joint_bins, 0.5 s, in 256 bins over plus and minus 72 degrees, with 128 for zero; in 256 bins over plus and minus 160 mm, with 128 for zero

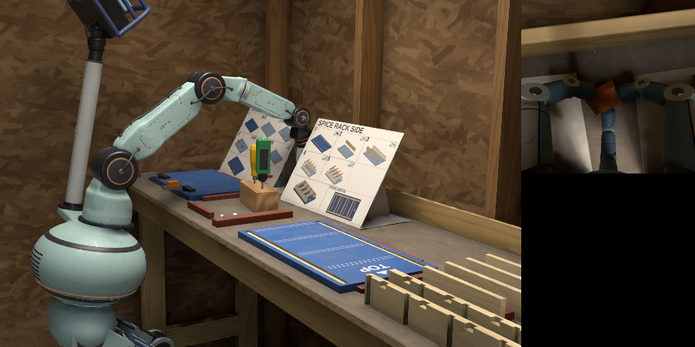R joints 0 35 68 -1 46 126, 673 -2 31, 33 -1 -94, -55 -81 -19, 27, tips 0 -24 132, 18 11 132, -17 10 133. Torso joints 162. Base. Camera -642 -2076 548, 46 87 -19, 88 -47 0

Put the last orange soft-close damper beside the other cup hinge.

128 124 133 127 121 128 21 128 129 128 128 127 128 127 127 128 128 128 128 128
